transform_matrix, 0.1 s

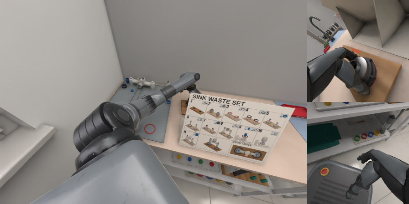R 190 -66 437, -37 37 -85, 90 -9 -43, 96, tips 17 -13 122, 29 106 123, 6 107 125, -18 107 121. L 644 300 856, 4 -3 -100, -33 94 -4, 91, tips 18 10 123, 28 -100 125, 6 -96 124, -13 -40 64. Base. Head 54 46. Camera 96 65 1420, 41 56 -72, 81 -59 0
right matrix: 0.234 0.900 -0.369 0.190 0.924 -0.088 0.373 -0.066 0.304 -0.428 -0.851 0.437; gripper: 0.096; thumb: 0.017 -0.013 0.122; index: 0.029 0.106 0.123; middle: 0.006 0.107 0.125; ring: -0.018 0.107 0.121
left matrix: -0.942 -0.332 0.042 0.644 -0.333 0.942 -0.033 0.300 -0.029 -0.045 -0.999 0.856; gripper: 0.091; thumb: 0.018 0.010 0.123; index: 0.028 -0.100 0.125; middle: 0.006 -0.096 0.124; ring: -0.013 -0.040 0.064
base: 0.000 0.000 0.000
head: 0.943 0.800

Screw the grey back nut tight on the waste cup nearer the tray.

right matrix: 0.235 0.899 -0.370 0.190 0.924 -0.088 0.373 -0.066 0.303 -0.429 -0.851 0.437; index: 0.029 0.106 0.124
left matrix: -0.924 -0.381 0.044 0.645 -0.382 0.924 -0.030 0.300 -0.029 -0.045 -0.999 0.856; gripper: 0.076; thumb: 0.016 -0.001 0.125; index: 0.028 -0.096 0.126; middle: 0.006 -0.091 0.125; ring: -0.013 -0.040 0.065
head: 0.940 0.799
